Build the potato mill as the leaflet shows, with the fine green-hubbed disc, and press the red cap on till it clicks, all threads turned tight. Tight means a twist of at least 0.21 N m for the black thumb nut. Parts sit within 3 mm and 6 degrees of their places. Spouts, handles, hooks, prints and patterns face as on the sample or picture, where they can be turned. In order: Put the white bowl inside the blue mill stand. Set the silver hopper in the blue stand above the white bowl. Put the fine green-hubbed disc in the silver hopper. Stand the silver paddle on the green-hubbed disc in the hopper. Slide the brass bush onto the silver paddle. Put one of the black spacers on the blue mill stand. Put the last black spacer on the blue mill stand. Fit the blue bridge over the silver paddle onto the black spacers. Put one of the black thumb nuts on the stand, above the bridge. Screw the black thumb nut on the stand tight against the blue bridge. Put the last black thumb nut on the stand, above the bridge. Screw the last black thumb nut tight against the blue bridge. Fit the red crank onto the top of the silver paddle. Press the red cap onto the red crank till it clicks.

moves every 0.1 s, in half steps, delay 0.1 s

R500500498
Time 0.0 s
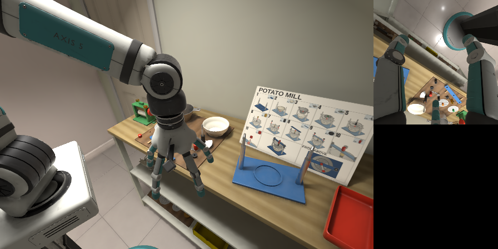C533 R489586327500600500441500580158t500410647i585472647m553573647r447573647l415472647e399477320

B503499500
B511498500
B522497500
B533495500
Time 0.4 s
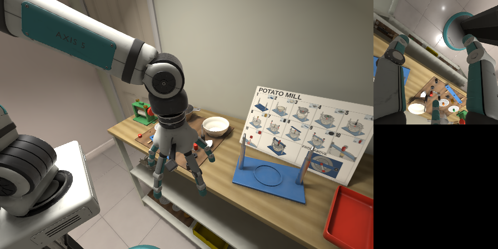C533 R491585328500600500441500580158t500410647i585472647m553573647r447573647l415472647e400477321

R507502505 B540493500
B544492500
B546492500
B544493500
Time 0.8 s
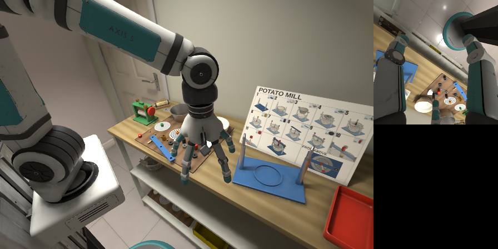C533 R508586337500600500441500580158t500410647i585472647m553573647r447573647l415472647e415477328

B540494500
B533495500
B524496501
B513498500
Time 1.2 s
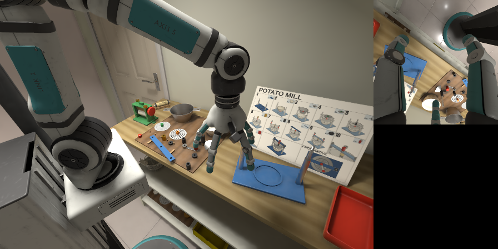C533 R524586345500600500441500580158t500410647i585472647m553573647r447573647l415472647e431477337

hold
hold
hold
hold
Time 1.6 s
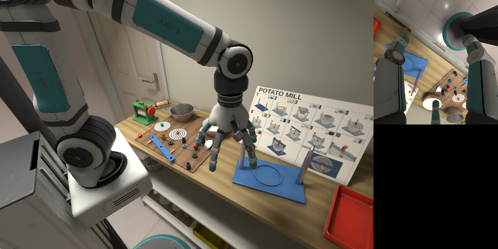C533 R524585345500600500441500581158t500410647i585472647m553573647r447573647l415472647e434477338

hold
hold
hold
hold
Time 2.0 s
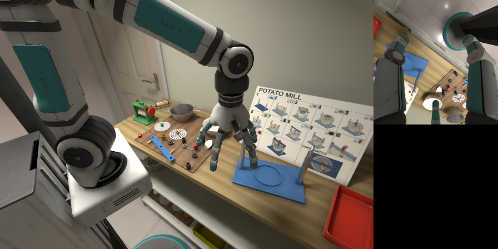C533 R525586346500600500441500580158t500410647i585472647m553573647r447573647l415472647e434477338

hold
R500490498e500490500
R500474498e500474500
R500460498e500462500
R498458498e500458500
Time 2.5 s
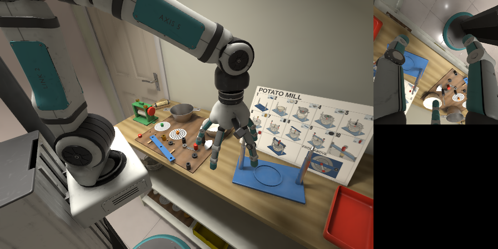C533 R525583346500600500441500580158t500410647i585472647m553573647r447573647l415472647e434475338

R498464500e502462500
R498480500e502478500
hold
hold
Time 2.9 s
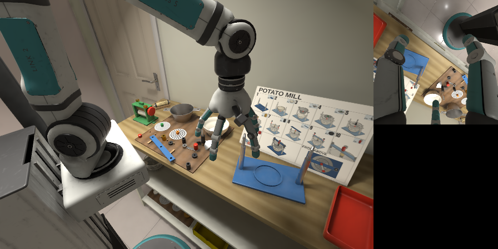C533 R525576346500600500441500580158t500410647i585472647m553573647r447573647l415472647e434467338

R500498498
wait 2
Rt500498499i502499499m501502499r499502499l498499499
Rt500490495i510497495m506508495r494508495l490497495
Rt500481488i519494489m512516489r488516489l481494489
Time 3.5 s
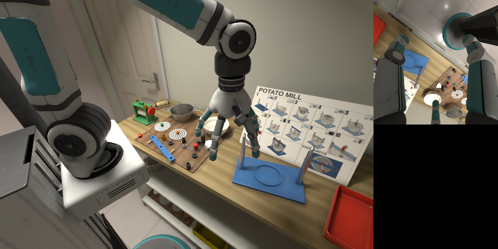C533 R525576346500600500441500580158t500410647i586472647m553573647r447573647l414472647e434467338

Rt500477483i523493484m515520484r485520484l477493484
Rt500482485i519494486m512516486r488516486l481494486
hold
hold
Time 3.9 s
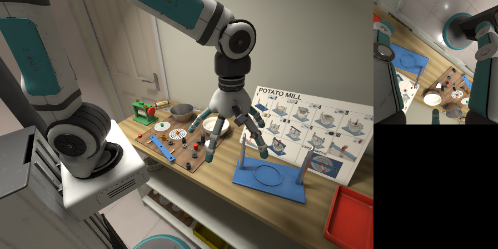C533 R525576346500600500441500580158t500387631i607465633m567592633r433592633l393465633e434467338

hold
R500500500
R501502512t500504503i496501502m498497502r502497502l504501502
R501506528t500507507i492503505m495494505r505494505l508503505
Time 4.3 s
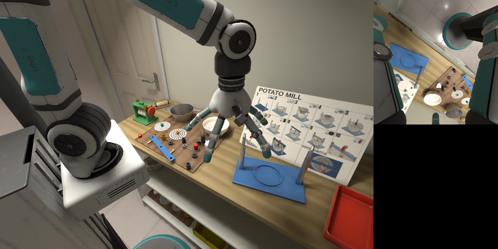C533 R525576346500600500441500580158t500383627i612464629m569595629r431595629l388464629e434467338

R502514555t500510509i489503507m493491507r507491507l511503507
R503522577t500511509i489504507m493491507r507491507l511504507
R505528591502498500500t500512508i489504508m493491507r507491507l511504508
R505530597t500507505i494502505m496494505r504494505l506502505
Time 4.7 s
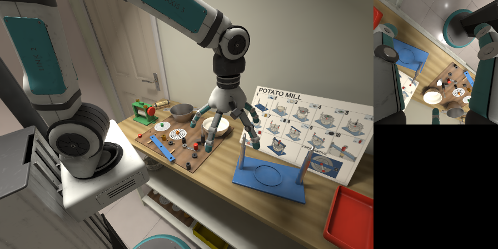C533 R526580360500600499440500580158t500395637i601467637m562586636r438586636l399467637e438468340

R505530597t500505504i495501504m497496504r503496504l505501504
R505530597t500504502i494502503m498496503r502496503l506502503
R505530597t500504502m497496503r503496503
R505532597t500507503i486504506m492489506r508489506l514504506
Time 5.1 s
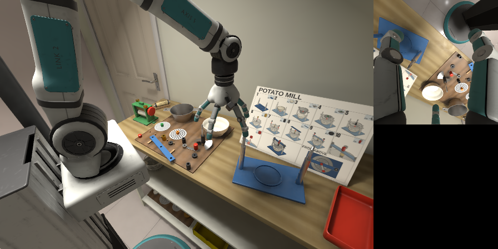C533 R527586379500600500440500580158t500401642i595469641m559581641r441581641l405469641e447470345

R505532595502498500500t500499500i501500500m499499501r501499501l499500500
R503532595t500501500i499500501m497497502r503497502l501500501
R503532595t500500501i503499499m501502499r499502499l497499499
R505534595t500500501i502499499m501502499r499502499l498499499
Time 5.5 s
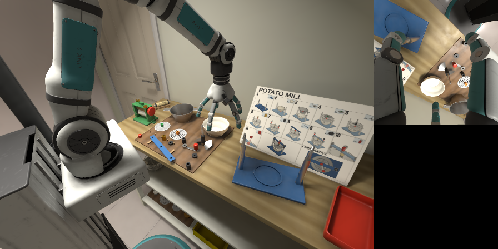C533 R528594404499600500439500579158t500404643i590471644m555576644r445576644l410471644e457474356

R505536593t500499500m502502499r498502499
R503536593500498498500
R503536591
R503538591
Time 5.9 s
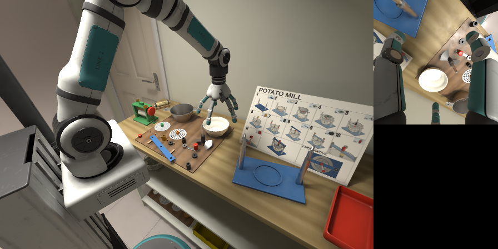C533 R529603425500600499439501579158t500404644i591470643m556578643r444578643l409470643e465481369

R505542591
R506544589
R504548587
R504552583502498500500
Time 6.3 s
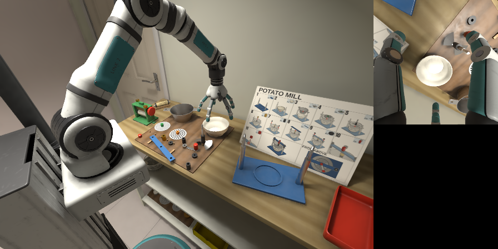C533 R530613446500600499439501579158t500404643i591470643m556578643r444578643l409470643e471492382

R503560575
R503568561
R502568534
R501562510
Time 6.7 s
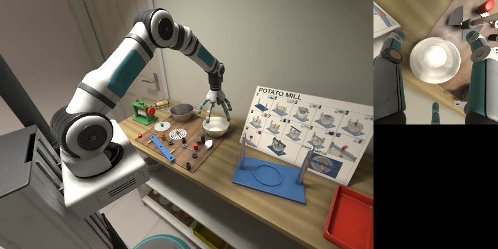C533 R531627462499600499438501578158t500404643i591470643m556578643r443578643l409470643e476508395

R500544498
R498526496
R498510496
hold
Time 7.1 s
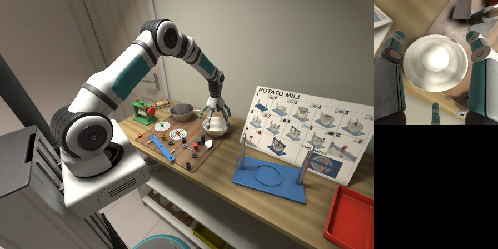C533 R531636463500600499438500578158t500404643i591470643m556578643r444578643l409470643e478514398

hold
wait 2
R501496494
hold
R499496494
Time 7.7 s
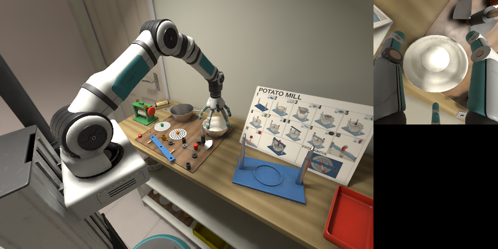C533 R531636463500600500438500578158t500404643i591470643m556578643r443578643l409470643e478514398

R498496496
hold
hold
R500500496502496500500
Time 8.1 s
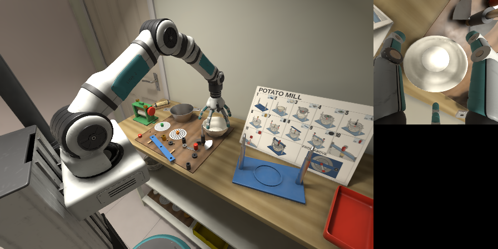C533 R531636462500600500438500578158t500404643i591470643m556578643r444578643l409470643e478514398

R500500496502492500500
hold
hold
R500508498
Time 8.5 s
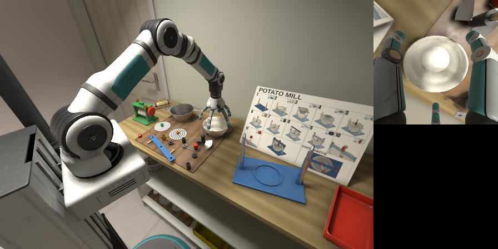C533 R531636462500600500435500576158t500404643i591470643m556578643r443578643l409470643e478514398

R500518498
R498526498
R498528498
R498524496
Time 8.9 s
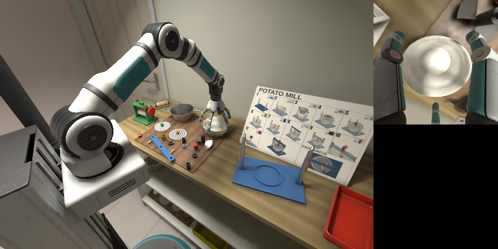C533 R531641463500600500435500576158t500404643i591470643m556578643r443578643l409470643e479516399

R500516496
R500508496
hold
hold
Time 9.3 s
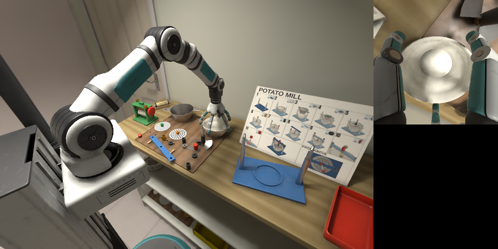C533 R531644463500600500435500576158t500404643i591470643m556578643r443578643l409470643e480519400

Rt500505502i498501501m498497502r502497502l502501501
Rt500509503i495502503m495494503r505494503l505502503
Rt500511503i491503504m494491503r506491503l509503504
Rt500509502i490503503m493491502r507491502l510503503
Rt500505501m496494501r504494501
Rt500499499i495502500m499499500r503496500l505502500
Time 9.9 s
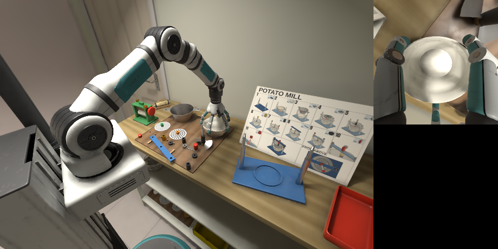C533 R531644463500600500435500576155t500415647i584473646m550569646r450569646l416473646e480519400

Rt500493499i497501502m497496502r503496502l504501502
Rt500500501i489504503m492489503r508489503l511504503
Rt500507503i480507505m487482504r513483504l520507505
Rt500511503i478508504m486481503r514482503l522508504
Ri478508504r513483503
